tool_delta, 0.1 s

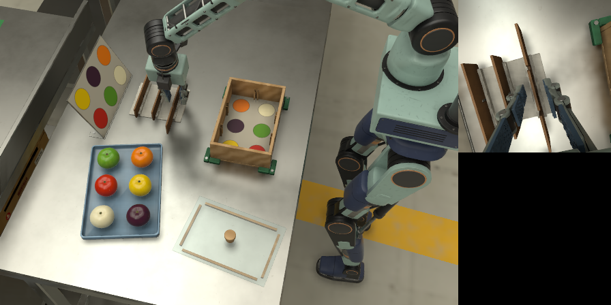R -149 1128 931, 4 98 20, 98 0 -19, 34. Base. Camera 1174, 0 84 55, 100 0 0

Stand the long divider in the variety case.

R500500500500500500466
